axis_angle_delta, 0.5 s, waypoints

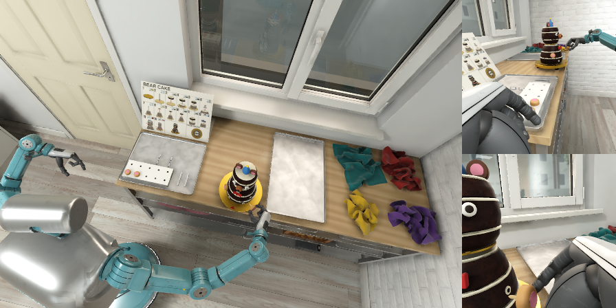R 585 -588 121, 50 60 -62, 86 -44 26, 16, tips 15 22 124, 15 63 125, 7 44 67. L 363 292 140, -37 -55 -75, -72 68 -14, 44, tips 15 -6 124, 15 -87 126, 6 -44 75. Base. Camera 195 -552 1263, 47 15 -87, 42 -91 7

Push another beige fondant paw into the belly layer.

right position: 3.6 -0.1 -1.4; rotation: 0.35 0.71 0.62 0.6; gripper: 0.1; thumb: 0.0 0.6 -0.1; index: 0.0 -0.4 -0.1; middle: 0.0 0.0 -0.1
left position: 0.0 0.0 0.0; rotation: 0.16 0.46 0.88 0.8; gripper: 4.4; thumb: 0.0 0.0 0.0; index: 0.0 0.0 -0.1; middle: 0.0 0.0 0.0
base: 0.0 0.0 0.0
